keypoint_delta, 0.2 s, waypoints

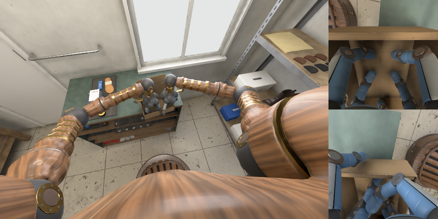R 37 804 515, -1 100 4, -41 4 -91, 140, tips 0 -62 179, -26 0 113, 0 97 179, -13 -1 181. L -102 819 486, 0 100 1, -90 0 43, 56, tips 0 38 179, 38 0 179, 1 -38 179, -39 0 179. Base. Camera 840, 0 87 50, 100 0 0

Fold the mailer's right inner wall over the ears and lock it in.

R494504497512493510507506503t500500500i500500501m500500500r499499499 L501513497492501499506499492t500503501i507498503m502494502r501498500 B500500500
